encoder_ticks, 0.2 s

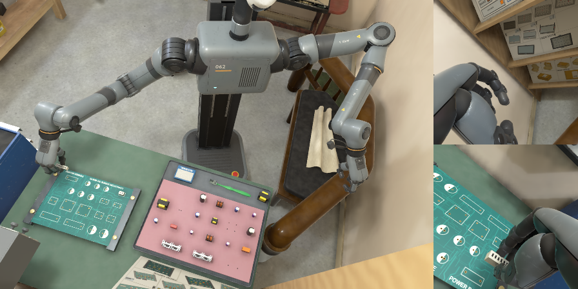R joints -15 40 47 105 48 -82 -6, 353 -670 136, 0 1 -100, 92 -38 -1, 7, tips 17 33 123, 24 56 125, 6 57 125, -14 43 57. L joints -7 111 -12 130 53 -45 77, 511 378 183, 1 0 -100, -97 -26 -1, 11, tips 17 -28 107, 26 -65 109, 6 -44 75, -13 -40 66. Torso joints 656. Base. Camera 863 -225 1164, -48 13 -87, 11 99 8
1878,2498,2580,3245,2592,1119,1981,7,17,33,123,24,56,125,6,57,125,-14,43,57,1971,3313,1914,3529,2656,1539,2921,11,17,-28,107,26,-65,109,6,-44,75,-13,-40,66,656,0,0,2048

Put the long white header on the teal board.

1876,2485,2569,3234,2583,1141,1971,0,19,49,118,23,46,122,6,49,121,-13,43,57,1972,3312,1914,3529,2656,1538,2920,11,17,-28,108,26,-66,109,6,-44,75,-13,-40,66,656,0,0,2048
